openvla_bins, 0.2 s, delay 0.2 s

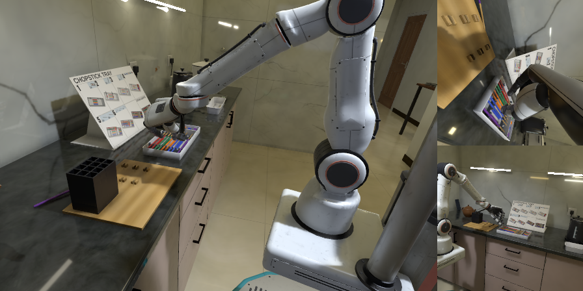R -192 -37 928, 5 42 91, -98 -15 13, 17, tips 21 40 179, 21 95 181, 9 62 106, -14 57 94, -30 55 85. Base. Camera 1309, 9 -90 -42

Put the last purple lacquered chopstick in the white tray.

128 128 128 128 128 128 179 127 123 126 129 134 126 128 128 128 128 128 128 128 128 128 128 128 128
